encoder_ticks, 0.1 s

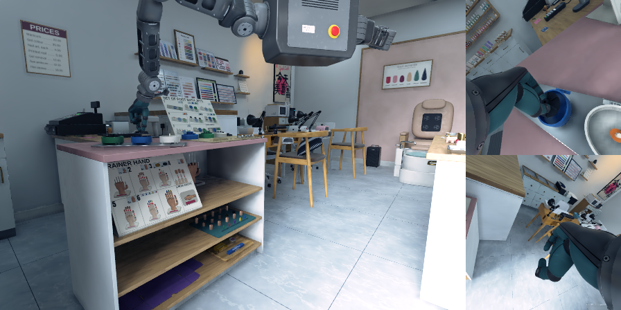R joints 98 70 -75 110 76 -82 40, 544 -333 1260, 1 0 -100, 100 -1 1, 11, tips 17 29 107, 17 65 108, 7 44 74, -10 40 66. L joints 61 115 -112 110 19 -21 92, 243 661 876, -2 0 -100, -77 -63 2, 3, tips 15 -34 124, 16 -60 125, 7 -45 63, -10 -43 56. Torso joints 427. Base. Camera -900 531 916, 96 -25 -15, -25 -97 0
3160,2848,1200,3301,2916,1118,2501,11,17,29,107,17,65,108,7,44,74,-10,40,66,2743,3357,768,3295,2267,1805,3096,3,15,-34,124,16,-60,125,7,-45,63,-10,-43,56,427,0,0,2048

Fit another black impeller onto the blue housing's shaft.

3160,2848,1200,3301,2916,1118,2501,11,17,28,107,18,65,108,7,44,73,-10,40,65,2746,3354,764,3291,2263,1806,3099,0,16,-42,122,17,-53,123,7,-45,63,-10,-42,56,427,0,0,2048
